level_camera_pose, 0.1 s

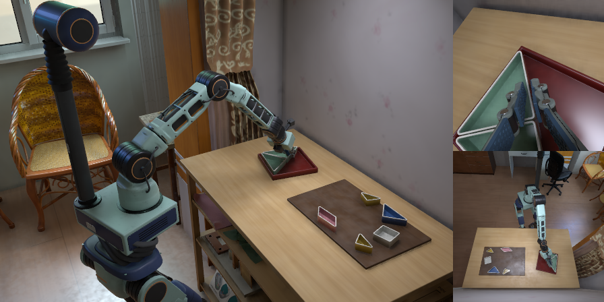R 235 968 1768, 33 74 58, 86 1 -50, 12. Base. Camera 1009, -2 47 88, 100 5 0
R559742692533574558586501450012 B500500500

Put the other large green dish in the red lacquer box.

R559742692533574558586501450013
